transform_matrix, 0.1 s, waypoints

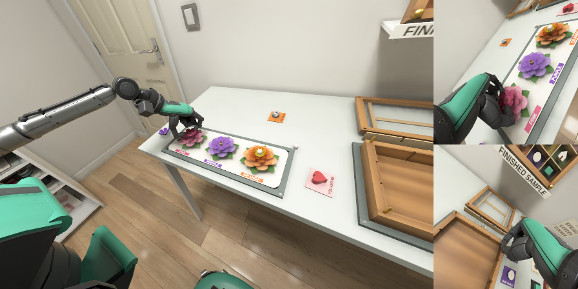R 558 -287 969, 0 0 -100, 100 -1 0, 0, tips 13 41 123, 18 52 125, 6 44 68, -10 41 61, -21 40 55. L 465 359 862, 0 -2 -100, -87 48 -1, 19, tips 17 -23 106, 17 -71 108, 6 -44 68, -10 -41 61, -21 -40 55. Base. Head 31 30. Camera 201 47 1164, 57 45 -69, 50 -86 -15
right matrix: 0.009 1.000 -0.004 0.558 1.000 -0.009 -0.005 -0.287 -0.005 -0.004 -1.000 0.969; gripper: 0.000; thumb: 0.013 0.041 0.123; index: 0.018 0.052 0.125; middle: 0.006 0.044 0.068; ring: -0.010 0.041 0.061; little: -0.021 0.040 0.055
left matrix: -0.485 -0.875 0.000 0.465 -0.874 0.485 -0.025 0.359 0.021 -0.012 -1.000 0.862; gripper: 0.019; thumb: 0.017 -0.023 0.106; index: 0.017 -0.071 0.108; middle: 0.006 -0.044 0.068; ring: -0.010 -0.041 0.061; little: -0.021 -0.040 0.055
base: 0.000 0.000 0.000
head: 0.544 0.519

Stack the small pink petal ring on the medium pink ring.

right matrix: 0.009 1.000 -0.004 0.557 1.000 -0.009 -0.005 -0.287 -0.005 -0.004 -1.000 0.969; thumb: 0.015 0.045 0.122; index: 0.019 0.049 0.125; ring: -0.010 0.041 0.062; little: -0.021 0.041 0.056
left matrix: -0.485 -0.875 0.001 0.465 -0.875 0.484 -0.024 0.359 0.021 -0.012 -1.000 0.858; gripper: 0.017; thumb: 0.017 -0.024 0.106; index: 0.017 -0.068 0.107
